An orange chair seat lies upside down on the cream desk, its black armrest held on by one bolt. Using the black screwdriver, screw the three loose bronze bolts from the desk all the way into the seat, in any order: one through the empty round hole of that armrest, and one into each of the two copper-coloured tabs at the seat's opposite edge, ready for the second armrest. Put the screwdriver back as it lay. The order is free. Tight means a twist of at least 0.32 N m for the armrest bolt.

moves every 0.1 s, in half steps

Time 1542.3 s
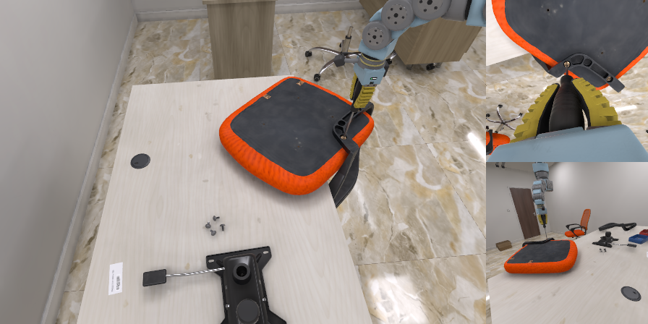C551 R583650430500600500492500600018e622561394

R498496500500454498500
R498498498500414500500
R502498500500398502500
R500498498500396500500
R498500498500394498500
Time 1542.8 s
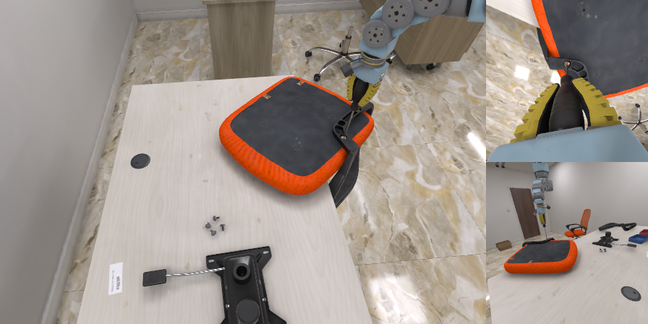C551 R583649430500600500426500567018e621560395

R502500500500394500500
R502500502500394500500e498470516
R500498500500390500500
R496496502498388500500
R500500500498390498500
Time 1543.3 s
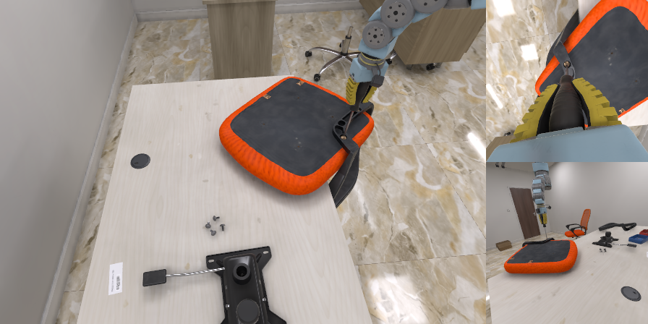C551 R582650429500600500405500469018e619553399

R502500500500390500500
R500496502498390502500
R502496502498390500500
R500498500500390500500
R498500496500390498500
